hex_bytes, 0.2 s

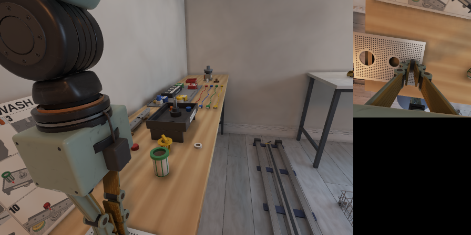R -140 320 215, 0 100 0, 28 0 96, 11. Base. Camera 1162, -3 39 92, 100 7 0

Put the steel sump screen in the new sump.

7EC8197AE8007FA81EFFF800800800
